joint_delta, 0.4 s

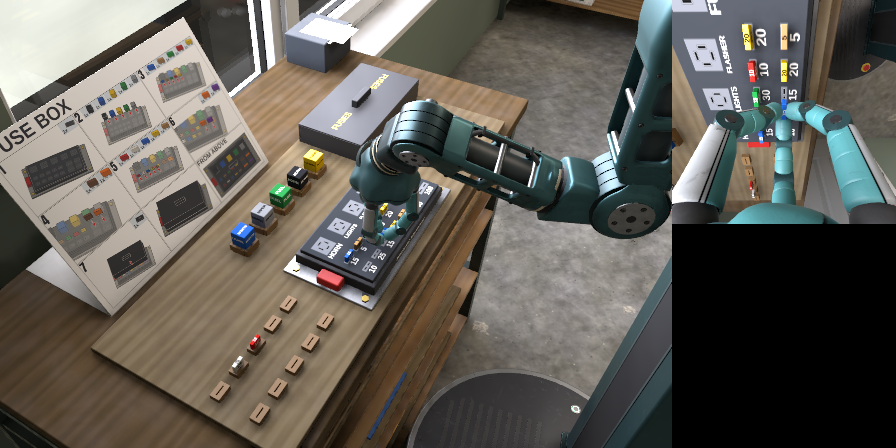R joints -12 -10 123 -30 -86 -133, 357 3 78, 0 1 -100, -77 64 1, 4, tips 0 -10 152, 9 5 152, -9 5 152. Torso joints 750. Base. Camera 192 638 756, 25 -66 -71, -94 -35 -1

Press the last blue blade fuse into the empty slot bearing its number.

R510493493500519499496t500506497i492495495m507496496 B500500500
